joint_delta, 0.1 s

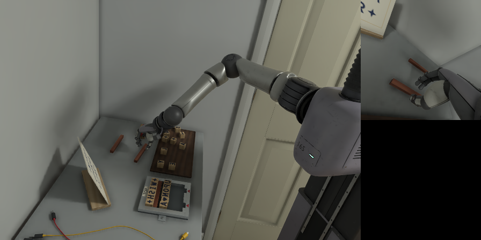R joints 100 73 46 99 38 54 -77, 483 -413 851, 3 -4 -100, 68 -73 5, 20, tips 13 23 104, 20 56 105, 5 56 105, -8 34 56. Torso joints 819. Base. Camera 681 500 1495, -30 -82 -48, -95 27 14

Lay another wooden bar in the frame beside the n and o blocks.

R514532481483483394389501t500500500i500500500m500500500r500501499 B500500500
